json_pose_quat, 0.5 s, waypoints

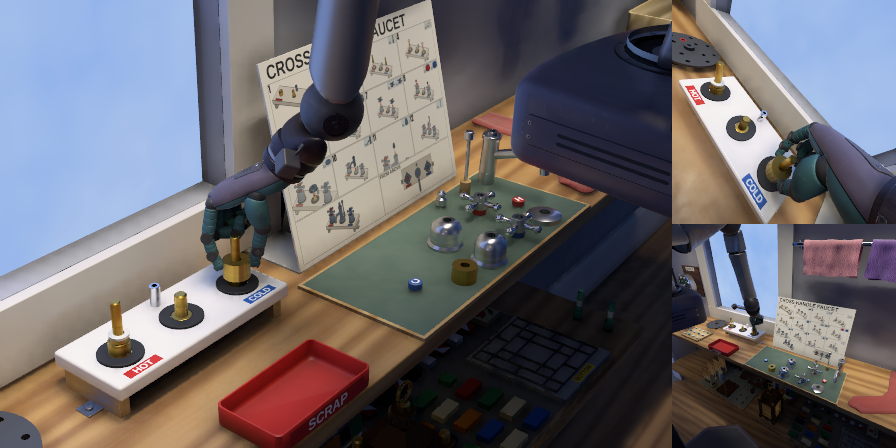R 529 185 88, -4 8 -100, 83 56 1, 14, tips 3 27 125, 25 67 126, 6 45 69, -10 41 62, -22 41 56. Base. Camera -370 872 734, 64 -61 -47, -69 -73 1
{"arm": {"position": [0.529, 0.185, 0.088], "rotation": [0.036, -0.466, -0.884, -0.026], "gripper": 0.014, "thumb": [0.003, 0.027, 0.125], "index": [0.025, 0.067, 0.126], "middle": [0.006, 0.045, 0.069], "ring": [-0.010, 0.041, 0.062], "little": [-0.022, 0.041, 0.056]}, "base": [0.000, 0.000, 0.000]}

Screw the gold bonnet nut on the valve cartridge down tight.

{"arm": {"rotation": [0.036, -0.467, -0.883, -0.025], "gripper": 0.004, "thumb": [0.017, 0.023, 0.124], "index": [0.015, 0.071, 0.126], "middle": [0.006, 0.045, 0.068], "little": [-0.021, 0.041, 0.056]}}
